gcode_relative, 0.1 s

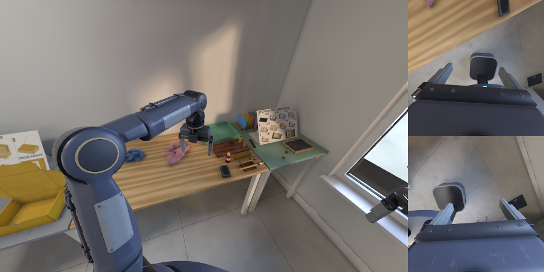R 342 -464 1121, 0 0 -100, 0 -100 0, 110. L 480 158 1138, 0 0 -100, 0 -100 0, 110. Base. Head 14 36. Camera 56 20 1539, 79 19 -59, 24 -97 0

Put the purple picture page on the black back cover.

T1 G91 G1 X0.2 Y1.1 Z0.4
T2 G91 G1 X0.2 Y1.1 Z-0.2
M100 (base) 9.2 -29.0 2.0
